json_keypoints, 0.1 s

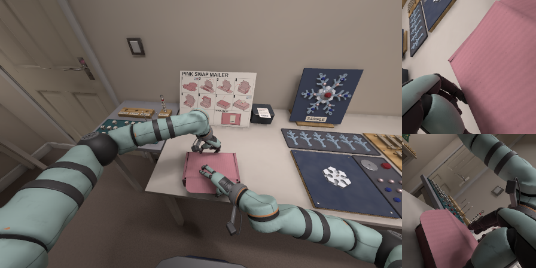R 404 10 71, 37 40 -84, 58 61 55, 81, tips 17 -16 101, 17 86 105, 3 90 105. L 544 20 63, 7 29 -95, -25 93 27, 37, tips 10 -5 104, 11 -73 106, 5 -37 61. Base. Camera 176 8 541, 71 9 -70, 10 -99 -2
{"right": {"points": [359.6, -37.7, 171.1, 375.3, -20.4, 43.1, 433.5, 40.5, 97.9], "thumb": [17.0, -16.4, 101.2], "index": [17.3, 85.5, 105.4], "middle": [3.3, 89.5, 105.3]}, "left": {"points": [535.1, -14.7, 177.9, 536.6, 46.9, 71.0, 550.7, -6.6, 55.8], "thumb": [10.4, -4.9, 104.0], "index": [10.9, -73.2, 105.6], "middle": [5.5, -36.6, 60.9]}, "base": [0.0, 0.0, 0.000]}

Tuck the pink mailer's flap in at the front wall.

{"right": {"points": [372.4, -36.2, 183.4, 388.1, -18.8, 56.2, 444.4, 40.0, 107.7], "thumb": [9.0, -5.4, 104.2], "index": [17.5, 89.0, 103.9], "middle": [3.4, 89.7, 105.3]}, "left": {"points": [533.3, -14.8, 177.5, 534.9, 45.7, 70.1, 548.6, -7.1, 55.4], "thumb": [13.0, -5.7, 104.3], "index": [12.7, -72.5, 105.9], "middle": [5.5, -36.6, 61.0]}, "base": [0.0, -0.1, 0.000]}
